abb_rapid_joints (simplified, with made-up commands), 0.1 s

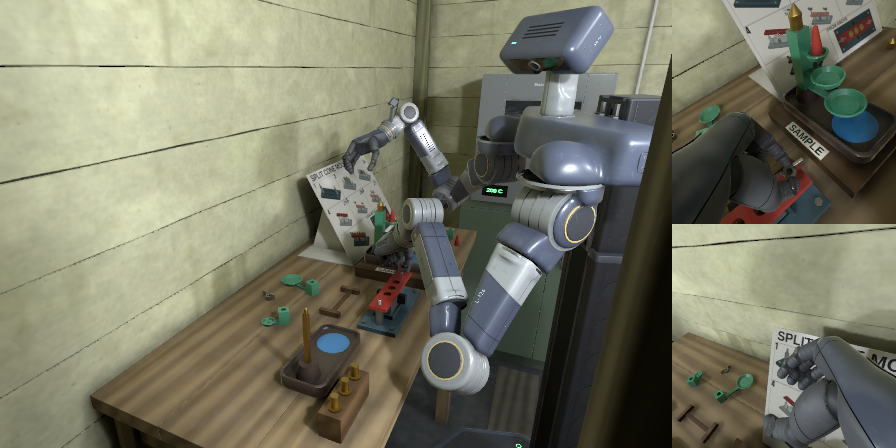R joints 68 62 -31 100 88 -97 37, 456 -302 281, 6 70 -71, 100 -9 0, 44, tips 15 17 124, 21 76 126, 4 77 126, -12 77 122, -27 79 109. L joints 30 40 -73 125 43 -84 42, 326 -50 85, -23 -30 -93, -80 60 0, 4, tips 15 -33 124, 16 -59 126, 7 -45 66, -10 -42 58, -22 -41 53. Torso joints 546. Base. Camera 341 925 547, 14 -93 -34, -99 -15 -1
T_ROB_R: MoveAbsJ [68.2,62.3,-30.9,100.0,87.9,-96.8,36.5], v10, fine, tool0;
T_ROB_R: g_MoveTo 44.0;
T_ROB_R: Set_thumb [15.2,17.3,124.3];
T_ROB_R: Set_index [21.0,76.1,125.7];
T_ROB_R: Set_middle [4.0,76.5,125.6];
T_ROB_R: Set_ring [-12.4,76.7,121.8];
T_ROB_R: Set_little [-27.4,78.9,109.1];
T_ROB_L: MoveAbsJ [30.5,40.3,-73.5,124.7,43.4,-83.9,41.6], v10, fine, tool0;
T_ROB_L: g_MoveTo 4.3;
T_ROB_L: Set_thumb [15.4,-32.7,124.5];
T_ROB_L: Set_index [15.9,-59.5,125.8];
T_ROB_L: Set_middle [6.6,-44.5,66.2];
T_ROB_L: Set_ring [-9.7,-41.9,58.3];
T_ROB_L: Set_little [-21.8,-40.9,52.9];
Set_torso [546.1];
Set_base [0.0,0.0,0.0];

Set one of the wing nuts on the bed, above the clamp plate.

T_ROB_R: g_MoveTo 44.2;
T_ROB_R: Set_thumb [15.3,17.1,124.4];
T_ROB_R: Set_index [21.0,76.3,125.7];
T_ROB_R: Set_middle [4.1,77.2,125.2];
T_ROB_R: Set_ring [-12.4,76.5,121.7];
T_ROB_R: Set_little [-27.4,78.7,109.1];
T_ROB_L: MoveAbsJ [31.2,39.5,-74.4,124.8,42.7,-83.5,41.1], v40, fine, tool0;
T_ROB_L: g_MoveTo 0.0;
T_ROB_L: Set_thumb [16.2,-39.0,123.2];
T_ROB_L: Set_index [16.9,-52.9,123.8];
T_ROB_L: Set_middle [6.5,-44.3,65.9];
T_ROB_L: Set_ring [-9.8,-41.9,57.9];
T_ROB_L: Set_little [-21.5,-41.4,52.5];
